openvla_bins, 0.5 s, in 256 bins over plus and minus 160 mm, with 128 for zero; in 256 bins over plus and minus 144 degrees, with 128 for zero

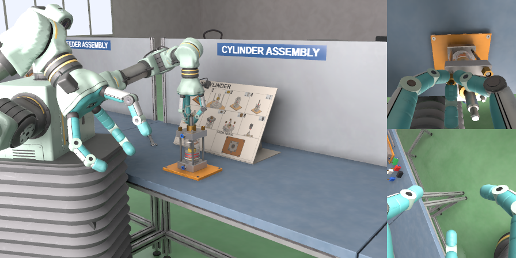R -116 29 699, 63 77 -5, -69 59 43, 86, tips 0 -51 147, 45 25 147, -45 25 147. L -8 -33 1479, 2 97 25, 97 4 -24, 8, tips 0 11 146, 10 -6 146, -11 -7 146. Base. Camera 504, -2 -97 -24

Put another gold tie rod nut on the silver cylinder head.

128 128 128 128 128 128 155 128 128 128 128 128 128 128 128 128 127 136 131 128 127 128 0 128 128 128 128 128 128 128 128 128 128 128 128
